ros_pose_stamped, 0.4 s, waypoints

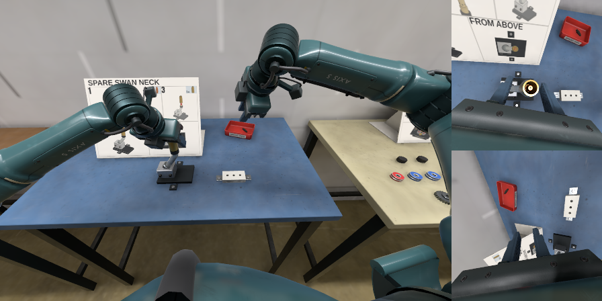R 524 -164 225, 54 8 -84, -84 12 -53, 25. L 533 53 149, 53 -20 -82, -35 -94 0, 56. Base. Head -13 41. Camera 112 -19 452, 74 -17 -65, -22 -98 0
right_pose: {position: {x: 0.5244, y: -0.1636, z: 0.2255}, orientation: {x: -0.645, y: 0.708, z: -0.162, w: 0.237}}
right_gripper: {position: 0.0255}
left_pose: {position: {x: 0.5326, y: 0.0532, z: 0.1490}, orientation: {x: 0.940, y: -0.171, z: 0.291, w: 0.054}}
left_gripper: {position: 0.0560}
base: {forward: 0.0000, left: 0.0000, turn_left: 0.000}
head: {pan: -0.221, tilt: 0.707}

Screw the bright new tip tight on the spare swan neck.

right_pose: {position: {x: 0.5243, y: -0.1636, z: 0.2255}, orientation: {x: -0.645, y: 0.708, z: -0.162, w: 0.237}}
left_pose: {position: {x: 0.4871, y: 0.0714, z: 0.2227}, orientation: {x: 0.940, y: -0.171, z: 0.291, w: 0.053}}
head: {pan: -0.218, tilt: 0.704}
